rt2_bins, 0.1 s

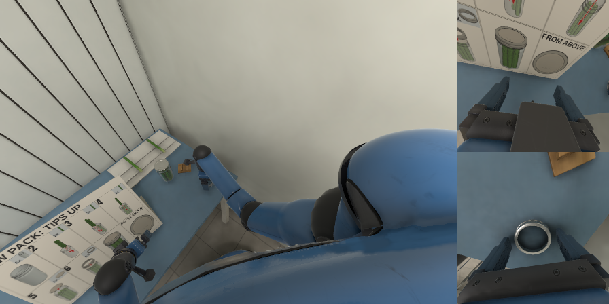R 527 -105 22, 0 0 -100, 89 -45 0, 92. L 336 238 103, 50 4 -87, 36 -92 16, 94. Base. Camera 97 -30 830, 54 -24 -80, -41 -91 0

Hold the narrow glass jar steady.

0 128 128 128 128 128 128 6 128 128 128 128 128 128 0 128 128 128
